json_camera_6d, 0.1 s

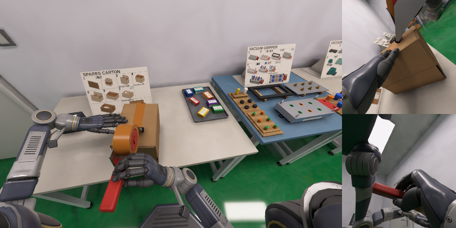R -144 179 334, -97 11 -21, 1 -86 -51, 16, tips 12 28 125, 21 58 125, 4 60 126, -12 62 121, -27 64 109. L -299 97 598, 36 54 76, -90 42 13, 30, tips 55 -104 74, 27 -144 96, 4 -154 101, -18 -145 98, -40 -123 85. Base. Head -3 47. Camera 1408, 0 -68 -73
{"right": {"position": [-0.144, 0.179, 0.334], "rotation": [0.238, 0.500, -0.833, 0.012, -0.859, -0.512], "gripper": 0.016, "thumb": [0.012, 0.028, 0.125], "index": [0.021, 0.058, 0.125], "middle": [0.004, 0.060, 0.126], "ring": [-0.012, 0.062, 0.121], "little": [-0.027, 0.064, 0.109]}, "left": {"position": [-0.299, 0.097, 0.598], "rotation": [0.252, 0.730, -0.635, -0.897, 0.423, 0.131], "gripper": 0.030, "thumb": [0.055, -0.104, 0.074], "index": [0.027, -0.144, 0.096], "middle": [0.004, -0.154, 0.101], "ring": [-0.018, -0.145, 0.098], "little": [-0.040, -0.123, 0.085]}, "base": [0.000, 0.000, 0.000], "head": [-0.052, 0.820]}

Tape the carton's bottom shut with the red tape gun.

{"right": {"position": [-0.144, 0.222, 0.333], "rotation": [0.246, 0.586, -0.772, 0.014, -0.798, -0.602], "gripper": 0.001, "thumb": [0.027, 0.063, 0.110], "index": [0.020, 0.047, 0.121], "middle": [0.004, 0.054, 0.123], "ring": [-0.012, 0.058, 0.120], "little": [-0.029, 0.056, 0.108]}, "left": {"position": [-0.299, 0.102, 0.603], "rotation": [0.247, 0.725, -0.642, -0.911, 0.400, 0.101], "gripper": 0.015, "thumb": [0.055, -0.104, 0.074], "index": [0.027, -0.138, 0.103], "middle": [0.005, -0.146, 0.109], "ring": [-0.017, -0.141, 0.102], "little": [-0.040, -0.123, 0.085]}, "base": [0.000, 0.000, 0.000], "head": [-0.053, 0.819]}
